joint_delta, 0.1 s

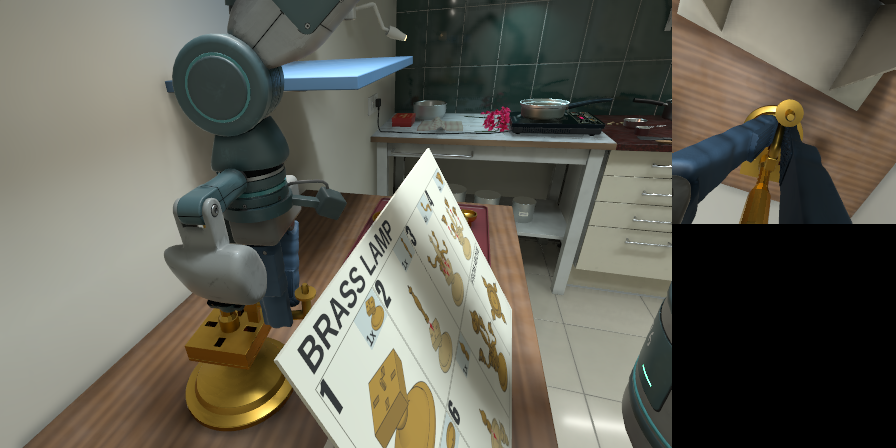R joints -30 42 90 0 50 9, 550 304 137, -2 -2 -100, -37 93 -1, 10. Torso joints 253. Base. Camera 300 524 412, 53 -72 -45, -82 -57 -5

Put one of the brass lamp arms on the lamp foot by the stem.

R506513486512500481490 B500500500
